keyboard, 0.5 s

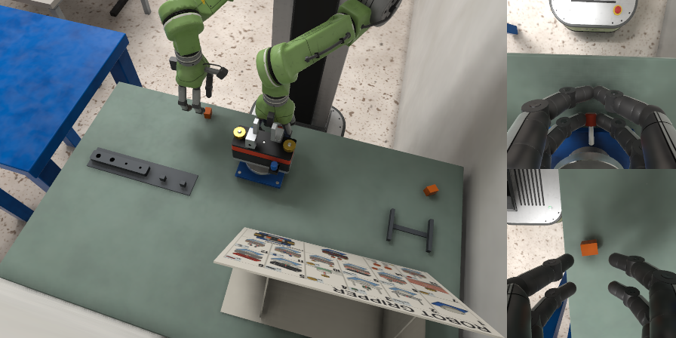R -150 738 617, 0 100 0, -27 0 -96, 37, tips 19 -26 146, 18 27 146, -18 27 146, -18 -27 147. L 50 784 543, 1 100 4, 96 0 -29, 0, tips 18 7 144, 18 -5 143, -18 -12 146, -18 12 146. Base. Camera 1603, 0 88 48, 100 1 0

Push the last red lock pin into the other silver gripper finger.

R> x1 L> a6 r3 w47 i14 l4 thumb 0 1 0 index 0 -1 0 middle 0 -1 1
